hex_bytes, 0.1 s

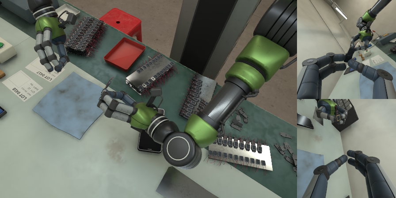R -206 425 365, 28 21 -94, -37 -88 -30, 0, tips 0 -6 144, 12 10 146, -12 10 147. L -78 422 284, -90 -25 36, 14 62 77, 4, tips 0 12 129, 12 -11 131, -12 -7 130. Camera 621, 7 84 54, 100 -9 0

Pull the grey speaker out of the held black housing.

800800800800800800FFF8008008008008008008008008008227B87D687384D87CFFF800800800800800800800800800
